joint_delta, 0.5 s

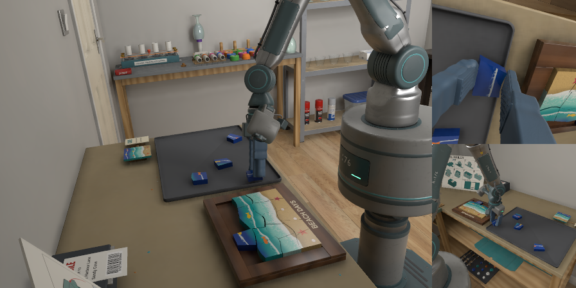R joints -1 29 123 38 23 -23, 515 65 40, 16 24 -96, 16 95 26, 33. Torso joints 90. Base. Camera 856 878 515, -25 -88 -40, -95 30 -8

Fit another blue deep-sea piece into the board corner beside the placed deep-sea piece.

R424522393408613471494 B500500500
